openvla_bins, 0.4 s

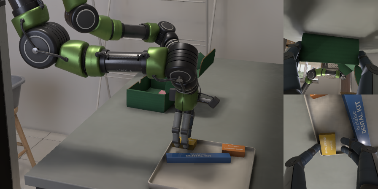R 114 114 1214, -2 94 34, -33 32 -89, 47, tips 0 -33 146, 12 31 147, -12 32 146. L 89 -51 1638, -29 79 -54, 94 13 -31, 126, tips 0 75 145, 12 -71 147, -12 -75 145. Base. Camera 558, 2 -94 -35

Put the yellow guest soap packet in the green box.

127 135 125 128 128 128 96 128 128 127 128 128 128 128 128 128 128 128 128 128 128 128 234 128 128 128 128 128 128 128 128 128 128 128 128
